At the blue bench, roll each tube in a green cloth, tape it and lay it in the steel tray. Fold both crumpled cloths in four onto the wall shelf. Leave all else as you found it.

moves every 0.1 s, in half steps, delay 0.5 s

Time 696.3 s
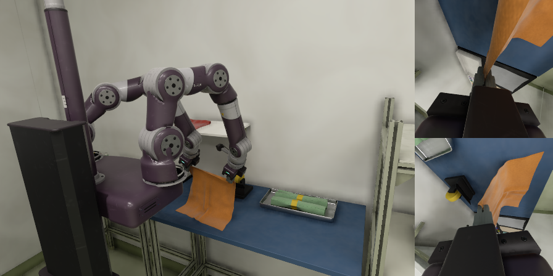C516 R516627514485581556439537430002e502516464 L468627554481579558439537430006e446522507

hold
hold
hold
hold
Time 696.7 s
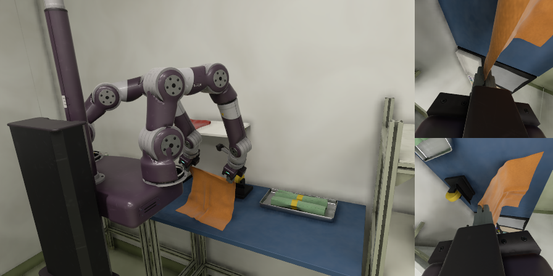C516 R516627514485581556439537430002e502516464 L468627554481579558439537430006e446522507

hold
hold
hold
hold
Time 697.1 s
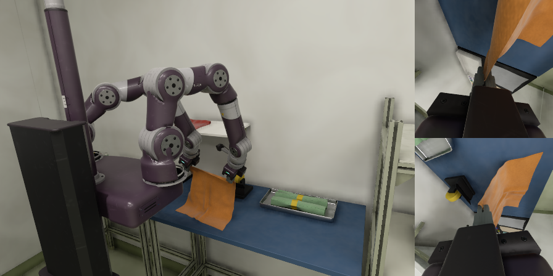C516 R516627514485581556439537430002e502516464 L468627554481579558439537430006e446522507

hold
hold
hold
hold
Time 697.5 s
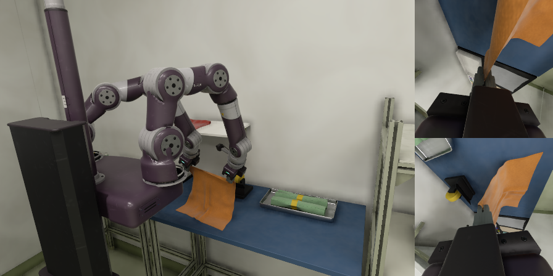C516 R516627514485581556439537430002e502516464 L468627554481579558439537430006e446522507

hold
hold
hold
hold
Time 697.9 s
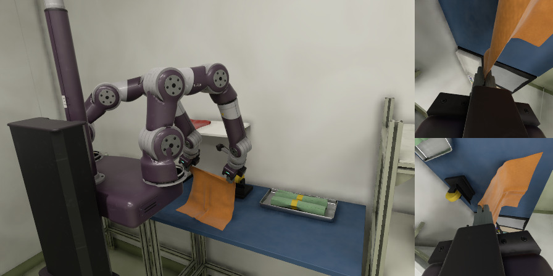C516 R516627514485581556439537430002e502516464 L468627554481579558439537430006e446522507

hold
hold
hold
hold
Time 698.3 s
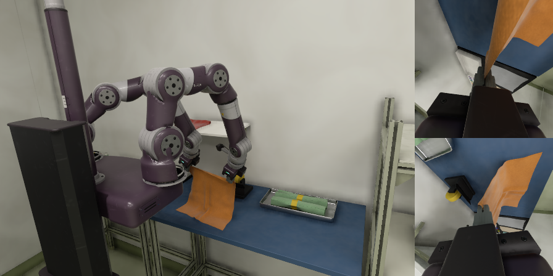C516 R516627514485581556439537430002e502516464 L468627554481579558439537430006e446522507

hold
hold
hold
hold
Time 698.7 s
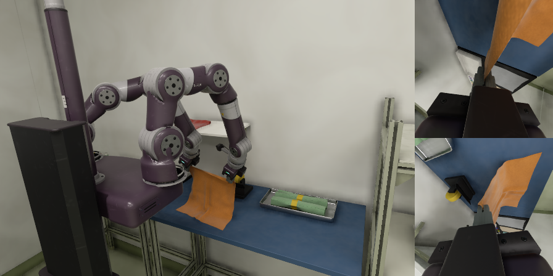C516 R516627514485581556439537430002e502516464 L468627554481579558439537430006e446522507

hold
hold
hold
hold
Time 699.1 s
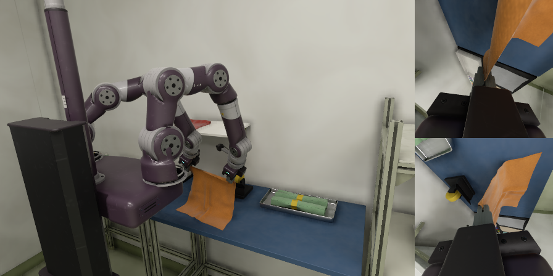C516 R516627514485581556439537430002e502516464 L468627554481579558439537430006e446522507

hold
hold
hold
hold
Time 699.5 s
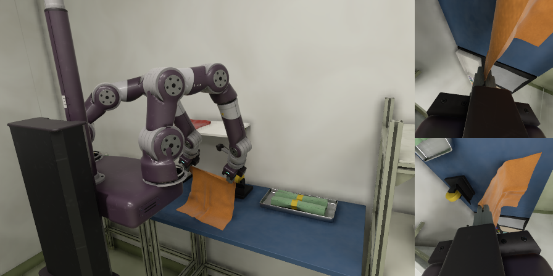C516 R516627514485581556439537430002e502516464 L468627554481579558439537430006e446522507

hold
hold
hold
L497498500500500500500
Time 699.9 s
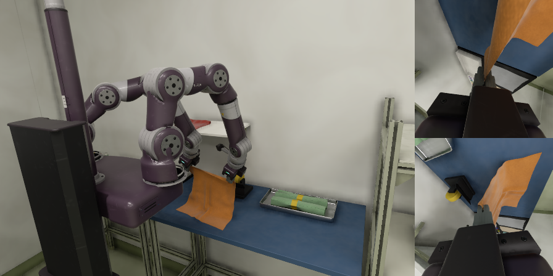C516 R516627514485581556439537430002e502516464 L468627554481579558439537430006e446522507

L497498500
hold
hold
hold
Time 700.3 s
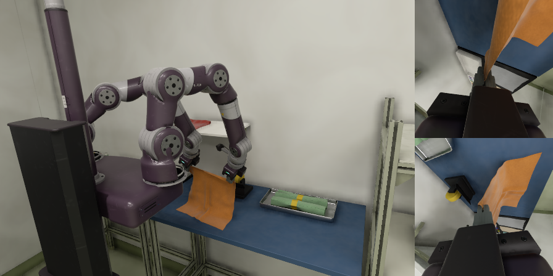C516 R516627514485581556439537430002e502516464 L468627554481579558439537430006e446522507

hold
hold
hold
hold
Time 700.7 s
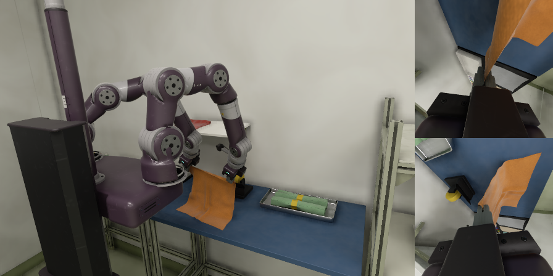C516 R516627514485581556439537430002e502516464 L468627554481579558439537430006e446522507

hold
hold
hold
hold
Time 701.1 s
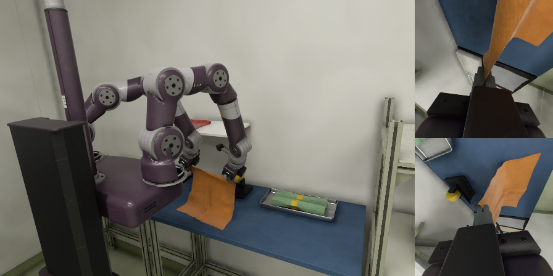C516 R516627514485581556439537430002e502516464 L468627554481579558439537430006e446522507

hold
hold
hold
hold
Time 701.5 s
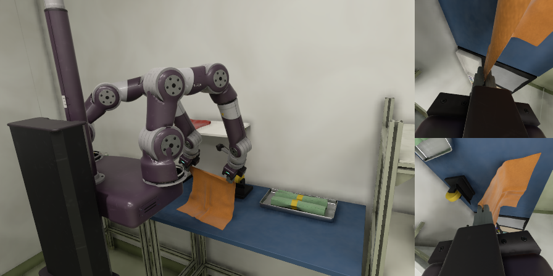C516 R516627514485581556439537430002e502516464 L468627554481579558439537430006e446522507

hold
hold
hold
hold
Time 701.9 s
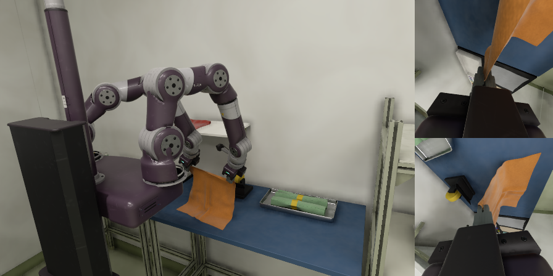C516 R516627514485581556439537430002e502516464 L468627555481579558439537430006e446522507

hold
hold
hold
hold
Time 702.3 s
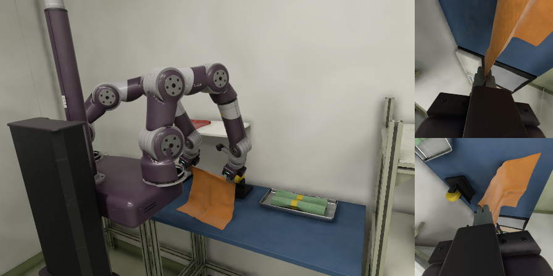C516 R516627514485581556439537430002e502516464 L468627554481579558439537430006e446522507

hold
hold
hold
hold
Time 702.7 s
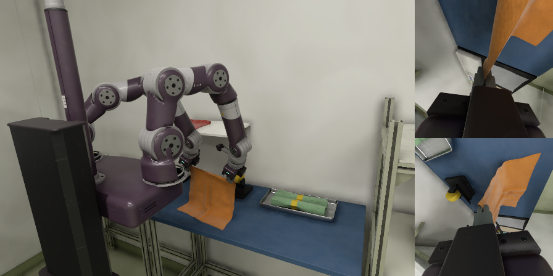C516 R516627514485581556439537430002e502516464 L468627554481579558439537430006e446522507

hold
hold
hold
hold
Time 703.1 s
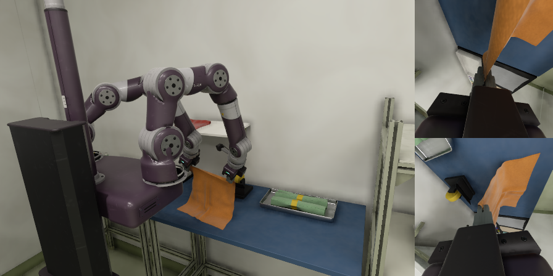C516 R516627514485581556439537430002e502516464 L468627554481579558439537430006e446522507

hold
hold
hold
hold
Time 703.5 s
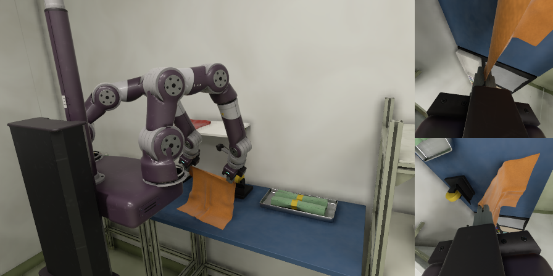C516 R516627514485581556439537430002e502516464 L468627554481579558439537430006e446522507

R502504504 L502504504
R507510511 L507510511
R512514514503500500500 L512516514503500500500
R512518514 L512520514504502498500
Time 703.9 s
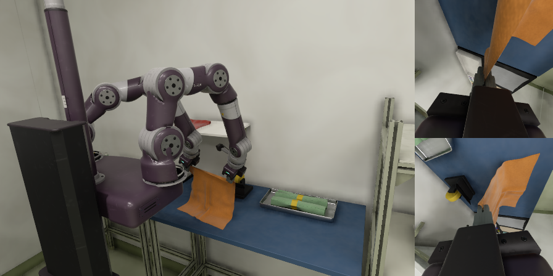C516 R516627514485581556439537430002e502516464 L468627554481579558439537430006e446522507

R508520509504502498500 L508520512
R505520507 L507520508503502497500
R503520503503502497500 L503520505
R500522500503500497500 L499522502503500500500
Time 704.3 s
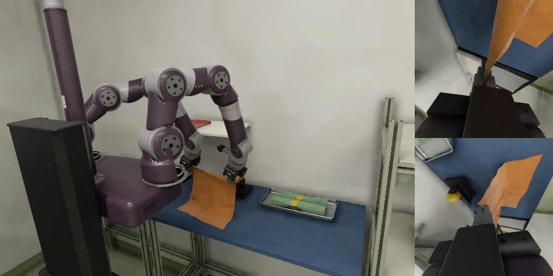C516 R517629515485581556439537430002e503517465 L469628556480579559439537430006e447523508

R498522496503500497500 L497522497504500498500
R493520492504502498500 L493524492504502498500
R487520484504502498500 L490522487503502497500
R484520479504502495500 L485520480504502498500
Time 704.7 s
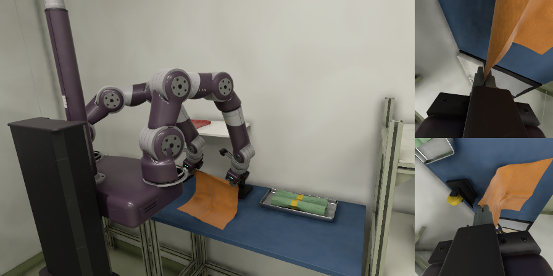C516 R519634518486580558438539431002e505524467 L472634559482578560439539431006e449530509

R483522476503502497500 L485518480504502498500
R486520479504502498500 L485520480504500498500
R486520479504500498500 L487520482504500498500
R485518477504500498500 L485520483504500498500
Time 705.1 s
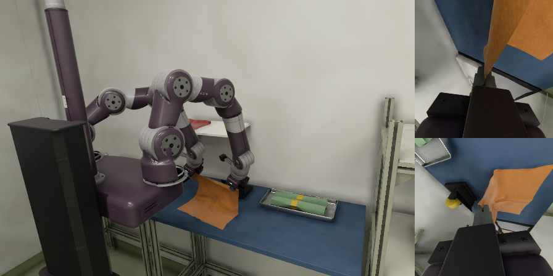C516 R518639516487579560439541433002e506529466 L471639557483576562439541432006e450534509

R485518477505502497500 L484520482504502498500
R484518479 L485518480504502498500
R484518479503502497500e508518493 L484518479503500497500
R486518479504502498500e515516497 L485518480503500497500
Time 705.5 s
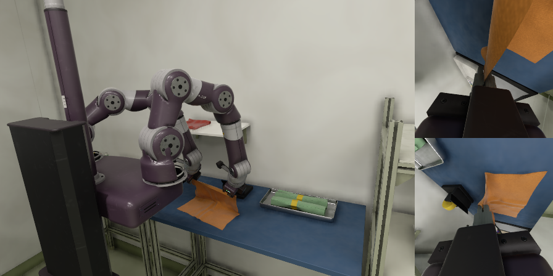C516 R516643512488577562439544434002e505532464 L469643554484575565439544434006e451536507

R486518479504502498500e514518496 L487518482504502498500
R485518480503502497500e512518494 L487518484504502498500
R487516482503502497500e509518495 L485518483504502498500e502510494
R485516480504500498500e509520492 L485516483
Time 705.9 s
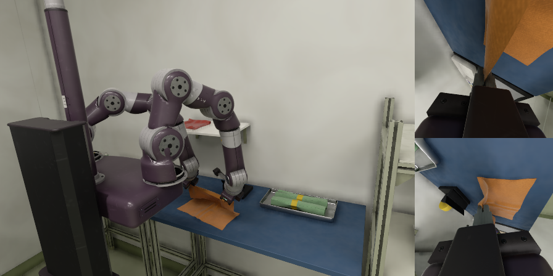C516 R512648507490575565439547436002e505537461 L466648549486573567439547436006e452541503

R487516482 L487516484503500500500
R487516482501502498500 L488516483504500498500
R487516482503502497500e511520493 L488516483e503510493
R487516482504502498500 L487518484501502498500
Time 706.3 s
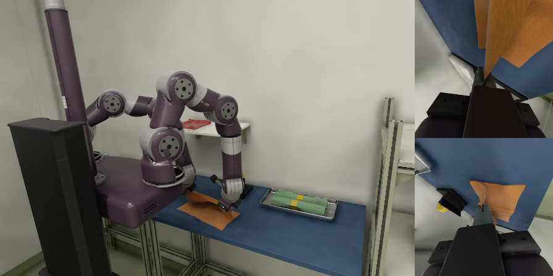C516 R510652504492574567439549438002e508540460 L464652546488571569439550438006e452544501

R488514483 L488516486503502500500
R488514483501502498500 L488514486504500498500
R487514484503502497500 L487514487
R488512486e513520493 L487512487501502498500
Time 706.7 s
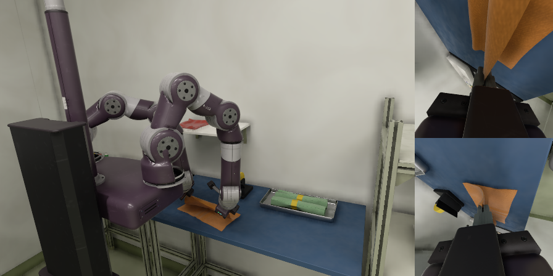C516 R507656500492572569439551439002e509544459 L462656542488569571440552439006e453547498

R488512486501500498500 L490512487
R490510487 L492512488503500500500
R492508488 L492510491
R493506492501502498500 L492506494
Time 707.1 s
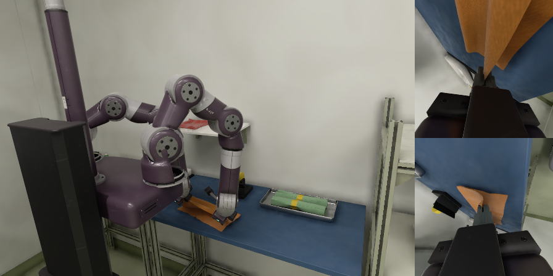C516 R505660496494571570439553441002e511549456 L459660539489568572440553441006e454552494

R495502496
hold
R498498499500500500500 L498498499
hold
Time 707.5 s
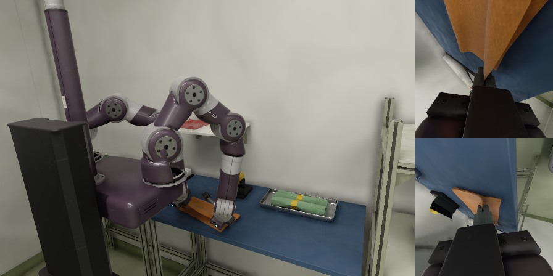C516 R503662494494570571439554442002e513552455 L458662537490567574439554442006e454554492

hold
hold
hold
hold
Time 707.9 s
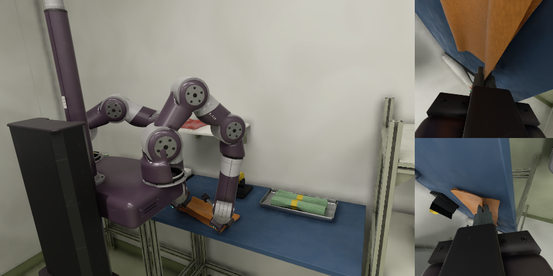C516 R503663493495570571439554442002e512553454 L457663536490567574439554442006e454555492

hold
hold
hold
hold
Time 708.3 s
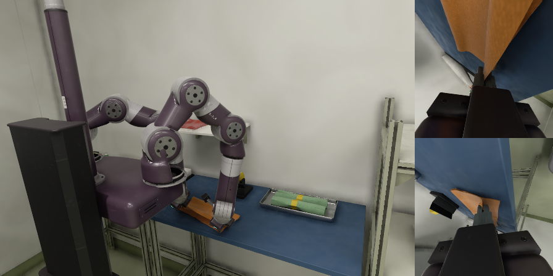C516 R503663493494570571439554442002e513553454 L458663536490567574439554442006e454555492

hold
hold
hold
hold
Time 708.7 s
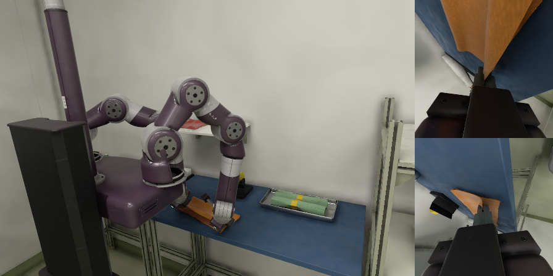C516 R503663493494570571439554442002e513553454 L458663536490567574439554442006e454555492

hold
hold
hold
hold
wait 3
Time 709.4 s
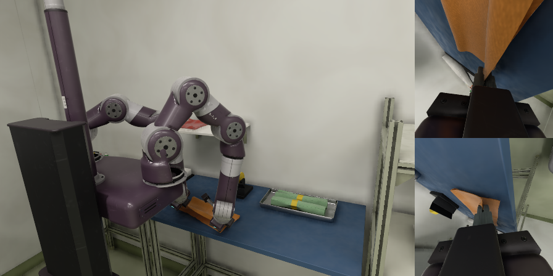C516 R503663493494570571439554442002e513553454 L458663536490567574439554442006e454555492

hold
hold
hold
hold
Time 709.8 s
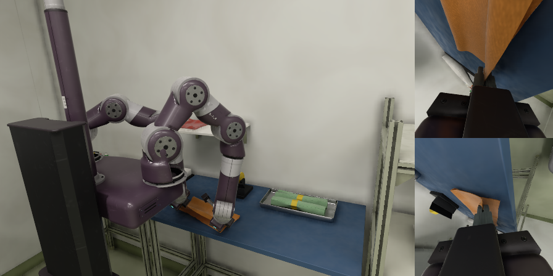C516 R503663493494570571439554442002e513553454 L458663536490567574439554442006e454555492

hold
hold
hold
hold
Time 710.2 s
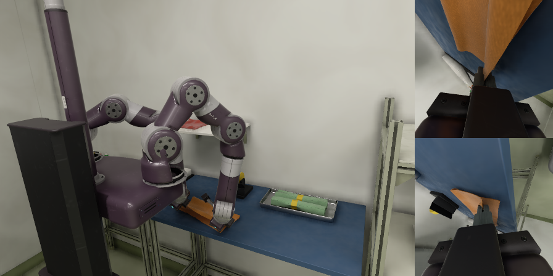C516 R503663493494570571439554442002e513553454 L457663536490567574439554442006e454555492

hold
hold
hold
hold
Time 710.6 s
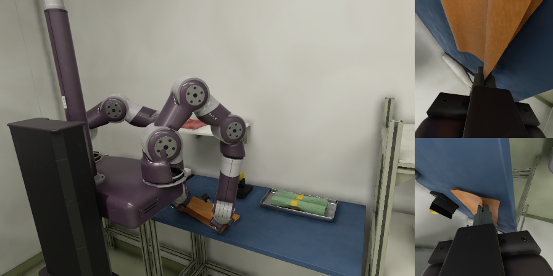C516 R503663493494570571439554442002e513553454 L458663536490567574439554442006e454555492

hold
hold
hold
hold
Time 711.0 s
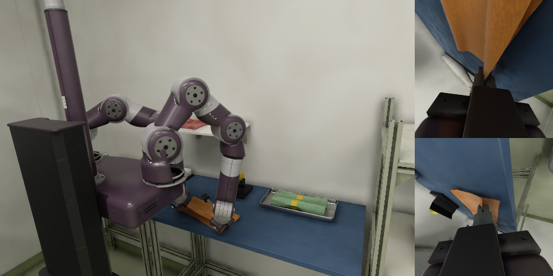C516 R503663493494570571439554442002e513553454 L458663536490567574439554442006e454555492

hold
L497498500
hold
hold
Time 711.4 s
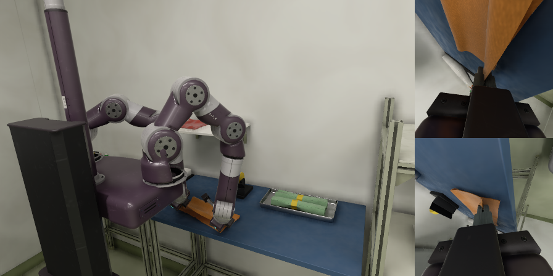C516 R503663493494570571439554442002e513553454 L458663536490567574439554442006e454555492

hold
hold
hold
hold
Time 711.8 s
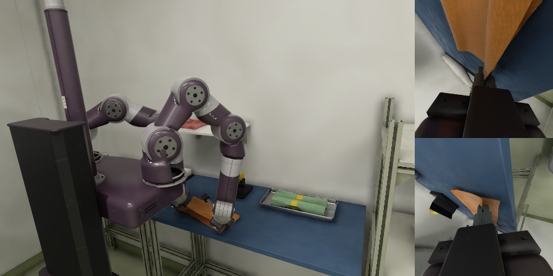C516 R503663493494570571439554442002e513553454 L458663536490567574439554442006e454555492

hold
hold
hold
hold
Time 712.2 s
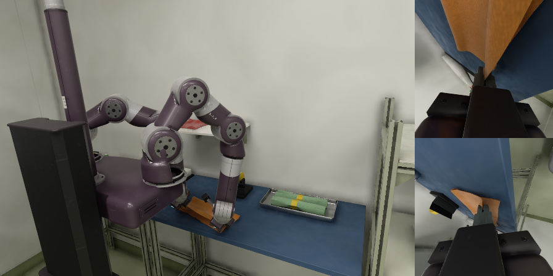C516 R503663493494570571439554442002e513553454 L458663536490567574439554442006e454555492

hold
hold
hold
hold
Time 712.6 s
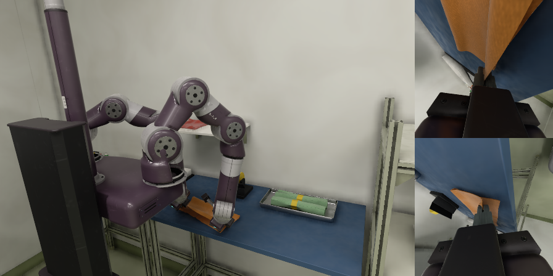C516 R503663493494570571439554442002e513553454 L458663536490567574439554442006e454555492

hold
hold
hold
hold
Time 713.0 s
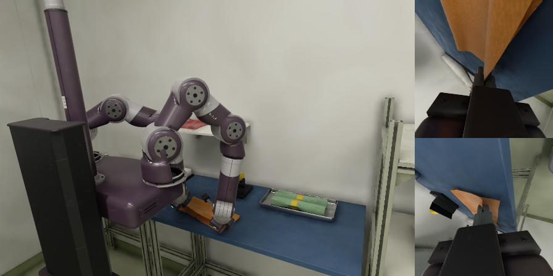C516 R503663493494570571439554442002e513553454 L457663536490567574439554442006e454555492

hold
hold
hold
hold
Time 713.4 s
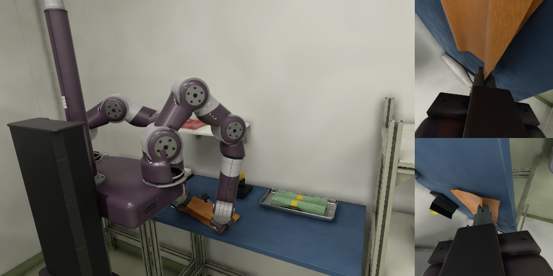C516 R503663493494570571439554442002e513553454 L458663536490567574439554442006e454555492

hold
hold
hold
hold
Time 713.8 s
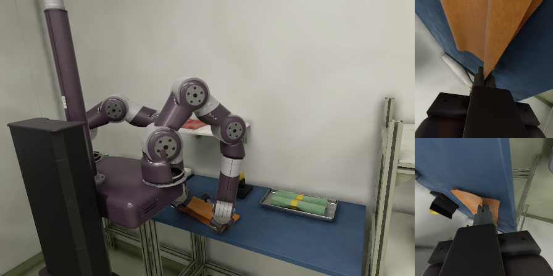C516 R503663493494570571439554442002e513553454 L458663536490567574439554442006e454555492

hold
hold
hold
hold
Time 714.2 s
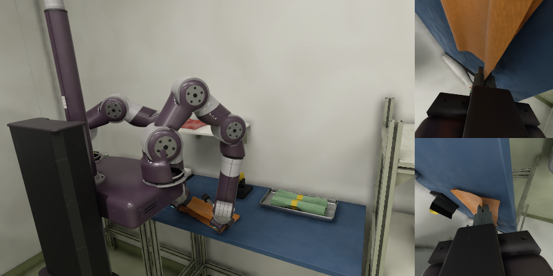C516 R503663493494570571439554442002e513553454 L458663536490567574439554442006e454555492

hold
hold
hold
hold
